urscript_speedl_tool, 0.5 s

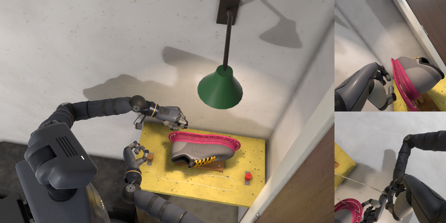R -78 1231 649, 61 16 78, -79 0 62, 0, tips 18 39 106, 20 51 107, 6 44 69, -10 41 61, -21 40 56. L 76 1283 757, 53 83 -15, -82 55 14, 5, tips 18 -33 107, 18 -62 108, 6 -43 74, -10 -40 66, -22 -39 59. Base. Camera 1487, 1 83 55, 100 -1 0

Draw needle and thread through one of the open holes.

speedl(in_tool([0.000, 0.000, 0.000, 0.00, 0.00, 0.00]), a=5) # right
rq_move(254) # right
set_thumb([0.000, 0.000, 0.000]) # right
set_index([0.000, 0.000, 0.000]) # right
set_middle([0.000, 0.000, 0.000]) # right
set_ring([0.000, 0.000, 0.000]) # right
set_little([0.000, 0.000, 0.000]) # right
speedl(in_tool([0.000, 0.000, 0.000, 0.00, 0.00, 0.00]), a=5) # left
rq_move(242) # left
set_thumb([0.000, 0.000, 0.000]) # left
set_index([0.000, 0.000, 0.000]) # left
set_middle([0.000, 0.000, 0.000]) # left
set_ring([0.000, 0.000, 0.000]) # left
set_little([0.000, 0.000, 0.000]) # left
set_base([0.000, 0.000, 0.000])
